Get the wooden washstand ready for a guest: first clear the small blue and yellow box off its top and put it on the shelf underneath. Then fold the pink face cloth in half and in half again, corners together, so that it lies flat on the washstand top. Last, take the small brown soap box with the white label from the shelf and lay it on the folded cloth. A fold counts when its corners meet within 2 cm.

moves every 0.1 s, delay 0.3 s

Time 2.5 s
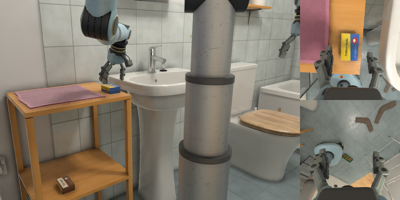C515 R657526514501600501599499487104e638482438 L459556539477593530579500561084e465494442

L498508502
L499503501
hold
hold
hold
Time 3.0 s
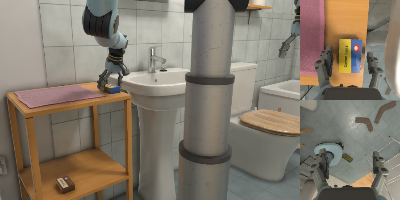C515 R657526514501600501599499487104e638482438 L457563541477593530580500561084e466493446

L500500499500500500465
hold
hold
L500499500
hold
hold
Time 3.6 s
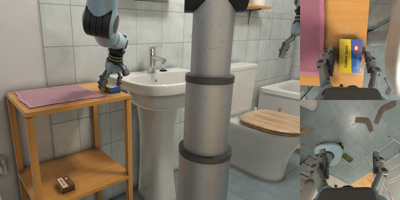C515 R657526514501600501599499487104e638482438 L457564541477593530580500561056e466493446

L501493499
L502482497500500500495
L505475486
L508477469
L512487453
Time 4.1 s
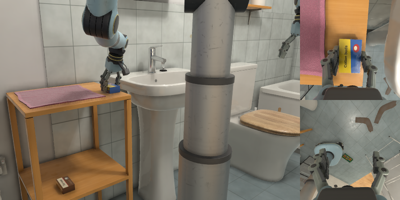C515 R657526514501600500599499487104e638482438 L457561541477593530580500561053e465493445

L513498444
L514506441
L513509440
L513509442
L512508444
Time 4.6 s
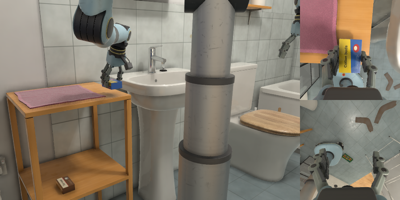C515 R657526514501600500599499487104e638482438 L462555519477593530580500561053e464496423

L510506453
L508504465
L505503479
hold
hold
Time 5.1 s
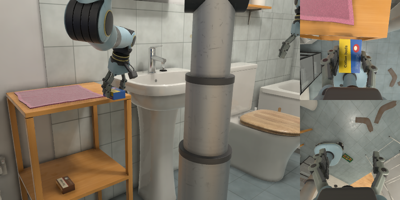C515 R657526514501600501599499487104e638482438 L468559493477593530579500561053e468494399

hold
R500501500 L500500500
R500504500e500504500 L500504500e500504500
R500509500e500509500 L500509500e500509499
R500514500e500515500 L500514500e500515499
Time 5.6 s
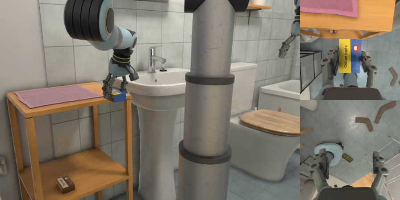C515 R657527514501600501599499487104e638482438 L468559492477593530579500561053e468494397

R500519500e500520500 L500518499e500519499
R500523499e500523500 L500523499e500522500
R500527499e499524499 L500528499e500523500
R500527500e499523500 L500527500e500523501
R500524500e500523500 L500524500e500522500
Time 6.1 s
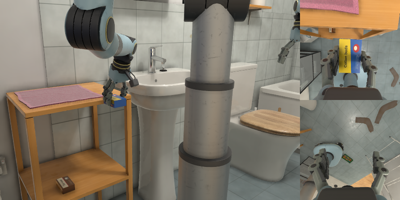C515 R657535514501600500599499487104e638489438 L468568492477593530579500561053e468501397

R500521500e500523500 L500521500e500522500
R500521500e501523500 L500521500e500522500
R500523500e500523500 L500522500e500522500
R500522500e500523500 L500521500e500522500
R500522500e500523500 L500522500e500522500
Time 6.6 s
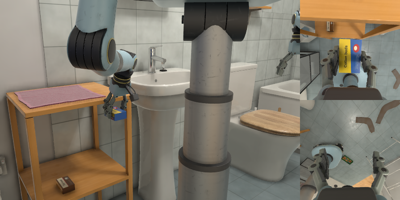C515 R657548514501600500599499487104e638501438 L468581492477593530579500561053e468512397

R500521499e501523500 L500521499e499522499
R500522499e501523500 L500522499e500522500
R500522500e501523500 L500521499e500522500
R500523500e500523500 L500522500e500522500
R500521500e501523501 L500521500e500522500
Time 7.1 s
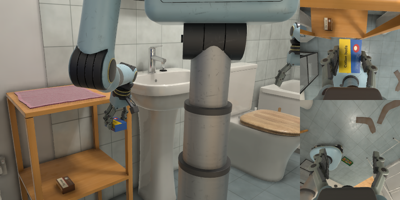C515 R657560514501600500599499487104e638513438 L468593492477593530579500561053e468523397

R500522499e501523500 L500522500e499522500
R500522500e501523500 L500522500e500522500
R500522500e501523500 L500521500e500522500
R500522500e501523501 L500522500e500522500
R500522499e501523500 L500522499e500522500
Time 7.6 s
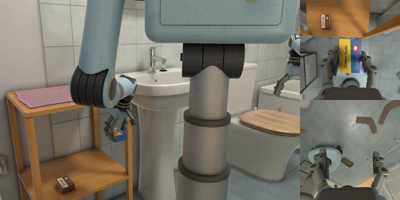C515 R657570514501600500599499487104e638524438 L468603492477593530579500561053e468534397

R500522500e501523500 L500522500e499522500
R500522500e501523500 L500521500e499522500
R500521500e501523501 L500521500e499522500
R500519500e502523500 L500519500e499521500
R500515500e503522501 L500515500e499521499
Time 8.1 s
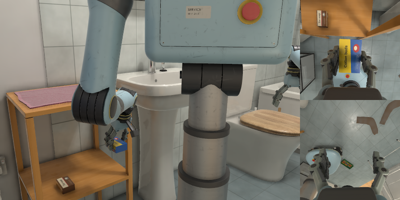C515 R657581514501600501599499487104e639536438 L468614492477593530579500561053e468545397

R500511500e502517501 L500510500e499516499
L500505500
hold
hold
hold
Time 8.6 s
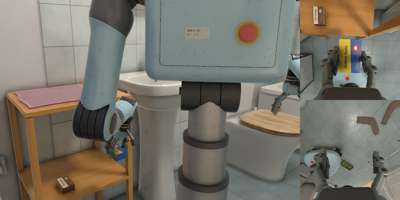C515 R657588514501600501599499487104e640545438 L468621492477593530579500561053e468554397

hold
hold
L496507505
L491516511
L485526518
L482531522
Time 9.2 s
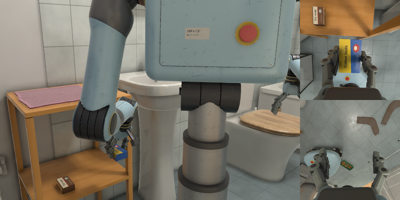C515 R657588514501600501599499487104e640544438 L468621492477593530579500561053e468554398

L479535526
L478537527
L477538528
L478537527
L479535527
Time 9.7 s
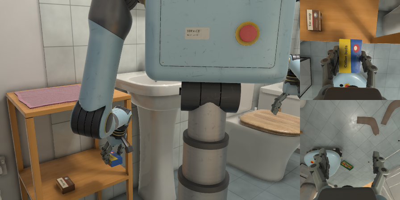C515 R657588514501600501599499487104e640545438 L460636503477593529579500561053e463557413

L479532526
L481529525
L482525522
L487519517
L490512512
